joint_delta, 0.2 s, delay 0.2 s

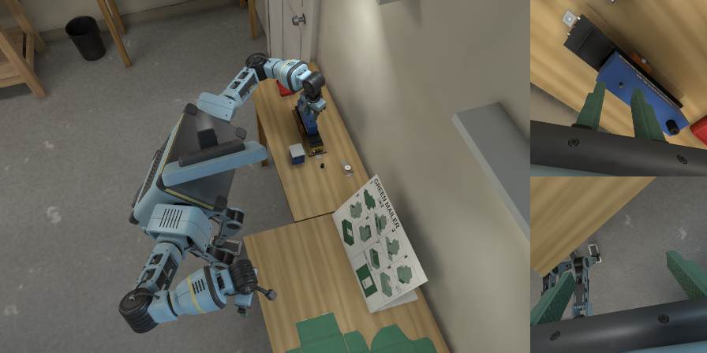R joints 42 113 12 119 121 -98 31, 349 -421 270, 0 0 -100, 0 -100 0, 110. L joints 106 77 -58 112 93 -107 -92, 434 432 154, 1 0 -100, -81 58 0, 32. Torso joints 350. Base. Camera 535 -773 1645, -14 50 -86, 98 20 -4

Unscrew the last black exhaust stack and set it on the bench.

R499500500500500500500500 L494621535462527486210500 B500500500
